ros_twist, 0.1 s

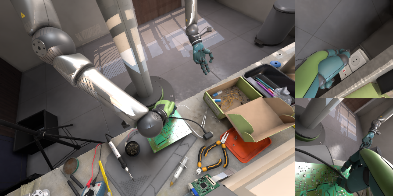R 474 -190 605, 19 17 -97, -65 76 1, 7, tips 15 31 124, 15 62 125, 6 44 75, -10 40 66, -21 39 59. L 420 236 554, 90 -43 6, -6 2 100, 30, tips 49 -86 79, 24 -129 112, 4 -133 118, -9 -31 78, -18 -33 72. Camera 651 -344 1150, -48 25 -84, 68 71 -18

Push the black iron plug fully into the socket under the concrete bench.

right_twist: {linear: {x: 0.002, y: 0.002, z: 0.014}, angular: {x: 0.00, y: 0.00, z: 0.00}}
right_gripper: {position: 0.000}
right_thumb: {thumb_x: 0.000, thumb_y: 0.015, thumb_z: 0.000}
right_index: {index_x: 0.000, index_y: -0.010, index_z: 0.000}
right_middle: {middle_x: 0.000, middle_y: 0.000, middle_z: 0.000}
right_ring: {ring_x: 0.000, ring_y: 0.000, ring_z: 0.000}
right_little: {little_x: 0.000, little_y: 0.000, little_z: 0.000}
left_twist: {linear: {x: 0.000, y: 0.000, z: 0.000}, angular: {x: 0.00, y: 0.00, z: 0.00}}
left_gripper: {position: 0.030}
left_thumb: {thumb_x: 0.000, thumb_y: 0.000, thumb_z: 0.000}
left_index: {index_x: 0.000, index_y: 0.000, index_z: 0.000}
left_middle: {middle_x: 0.000, middle_y: 0.000, middle_z: 0.000}
left_ring: {ring_x: 0.000, ring_y: 0.000, ring_z: 0.000}
left_little: {little_x: 0.000, little_y: 0.000, little_z: 0.000}
